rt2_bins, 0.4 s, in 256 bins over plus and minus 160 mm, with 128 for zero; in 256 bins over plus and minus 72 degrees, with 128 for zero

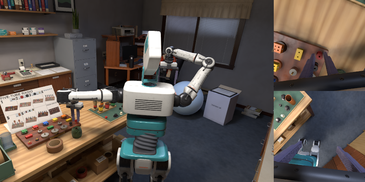R 341 -150 406, 0 0 -100, 0 -100 0, 128. L 219 583 58, 0 0 -100, -14 -99 0, 32. Base. Camera -1086 44 884, 93 3 -37, 5 -100 5

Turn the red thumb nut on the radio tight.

0 128 128 128 128 128 128 0 128 128 128 128 128 127 208 128 128 128
